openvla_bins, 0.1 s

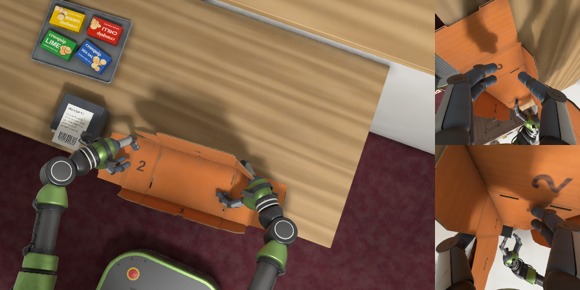R 29 95 1492, -65 -29 70, -25 96 16, 80, tips 0 -49 145, 12 47 147, -12 49 146. L -243 26 1472, 44 5 90, 62 -74 -27, 35, tips 0 27 145, 12 -25 146, -12 -26 146. Base. Camera 2309, 0 -15 -99

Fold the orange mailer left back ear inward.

128 128 128 128 128 128 164 128 128 128 128 129 128 128 128 128 125 121 132 116 129 115 73 128 128 128 128 128 128 128 128 128 128 128 128
